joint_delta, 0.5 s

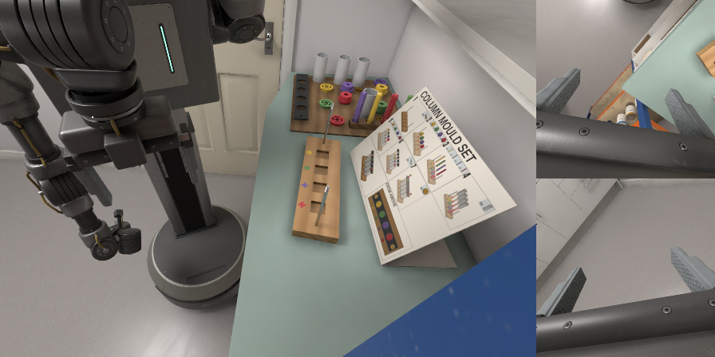R joints -2 6 -22 34 -66 -106 79, 18 -328 589, -71 -60 -37, -47 79 -39, 110. L joints 146 -8 -134 102 -28 45 -157, 458 0 1200, 0 0 -100, 0 100 0, 110. Torso joints 807. Base. Camera 745 61 1487, -62 26 -74, 37 93 2

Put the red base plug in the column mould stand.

R501499501500500499500500 L501502500503500498500500 B500500675
